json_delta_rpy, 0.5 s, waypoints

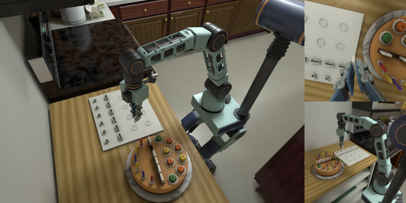R 520 68 1074, 0 0 -100, -45 90 0, 7. Base. Camera 672 581 1759, -27 -61 -75, -92 39 1

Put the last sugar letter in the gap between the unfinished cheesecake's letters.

{"arm": {"position": {"x": -17.2, "y": 104.2, "z": -2.5}, "rotation": {"roll": 0.2, "pitch": -0.1, "yaw": 41.3}}, "base": {"forward": -0.1, "left": -0.1, "turn_left": 0.0}}
